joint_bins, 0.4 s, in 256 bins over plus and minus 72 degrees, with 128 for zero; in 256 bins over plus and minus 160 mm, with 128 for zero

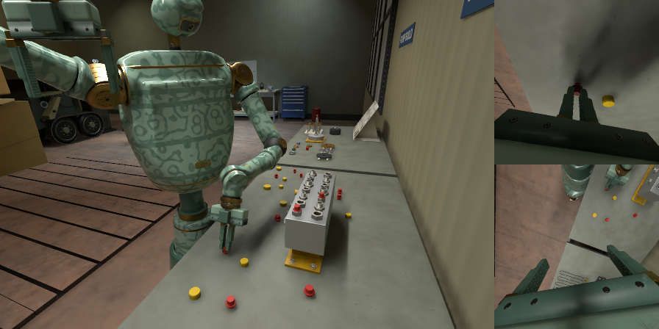R joints 142 59 -114 102 -110 131 -161, 382 -333 1383, 0 0 -100, 42 91 0, 110. L joints 31 16 -76 97 49 -77 37, 330 -44 890, 20 -36 -91, 86 51 -1, 11. Torso joints 492. Base. Camera 901 -367 1395, -76 56 -34, 60 80 -4

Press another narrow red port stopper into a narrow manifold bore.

128 128 128 128 128 128 128 255 128 126 127 139 116 110 141 0 128 128 128 128
